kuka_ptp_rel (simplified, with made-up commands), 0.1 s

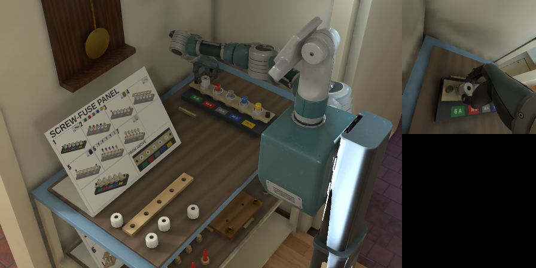R joints 77 27 -79 37 48 -104 122, 655 -375 97, 0 0 -100, -42 -91 0, 30, tips 14 24 124, 24 69 126, 6 70 125, -10 41 57, -22 41 52. Torso joints 680. Base. Camera -354 931 1309, 46 -58 -67, -79 -62 0

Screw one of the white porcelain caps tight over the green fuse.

PTP_REL {A1 -0.03, A2 2.08, A3 -0.99, A4 4.29, A5 0.28, A6 0.73, A7 -1.36}
GRIP(32.6)
SET_thumb({thumb_x -0.1, thumb_y -2.0, thumb_z 0.0})
SET_index({index_x -0.1, index_y 1.1, index_z 0.0})
SET_middle({middle_x 0.0, middle_y 1.1, middle_z -0.2})
